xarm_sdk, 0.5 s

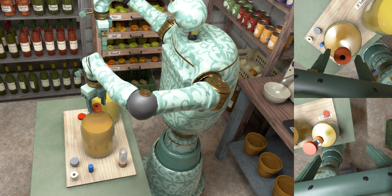R 402 -253 415, 0 0 -100, 0 -100 0, 110. L 476 52 285, -1 0 -100, -86 -51 0, 60. Base. Camera 556 888 1068, -26 -71 -66, -96 27 8
right.set_servo_cartesian([402.1, -252.5, 414.6, 180.0, 0.2, 0.0])
right.set_gripper_position(850)
left.set_servo_cartesian([475.6, 52.2, 284.8, 179.8, 0.3, -59.5])
left.set_gripper_position(462)
base.move(0.0, 0.0, 0.0)

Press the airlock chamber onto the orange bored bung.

right.set_servo_cartesian([402.0, -252.5, 414.4, 180.0, 0.2, 0.0])
left.set_servo_cartesian([447.8, 87.5, 322.5, 179.8, 0.3, -61.9])
base.move(0.0, 0.1, 0.0)
